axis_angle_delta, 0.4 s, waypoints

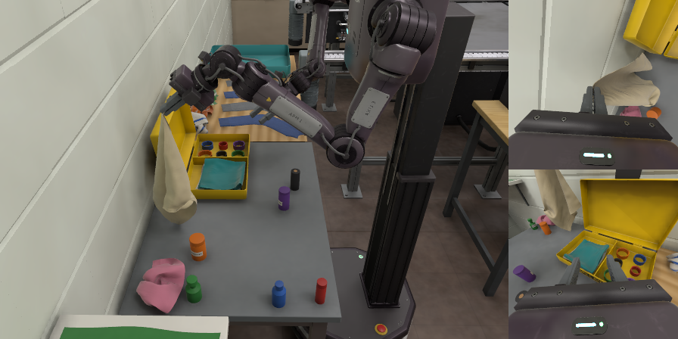R 394 -201 192, 76 50 -42, 55 -84 0, 50. L 630 165 418, 78 -5 -62, -62 -17 -77, 2. Base. Camera 394 1106 905, 1 -81 -59, -100 0 -2

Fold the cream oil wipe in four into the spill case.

right position: 0.0 0.0 0.0
left position: -1.6 -1.4 4.3; rotation: 0.41 -0.69 -0.59 11.6; gripper: 0.1
base: 0.0 0.0 0.0
